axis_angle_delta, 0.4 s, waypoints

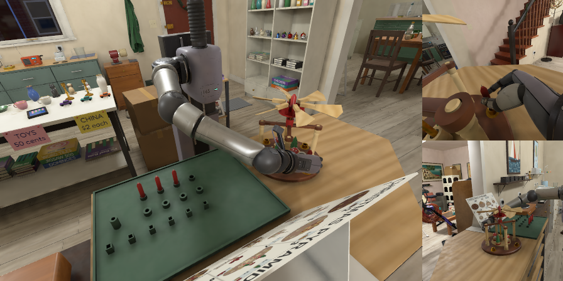R 558 117 80, -49 72 -49, 83 56 0, 4, tips 12 26 105, 13 48 106, 5 37 58, -8 35 51. Base. Camera 869 -360 485, -76 35 -54, 46 89 -7

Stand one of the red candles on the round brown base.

position: 0.2 0.2 -0.3; rotation: -0.48 0.88 -0.02 3.6; gripper: 0.0; thumb: 0.0 0.5 -0.1; index: 0.0 -0.4 -0.1; middle: 0.0 0.0 0.0; ring: 0.0 0.0 0.0
base: 0.0 0.0 0.0
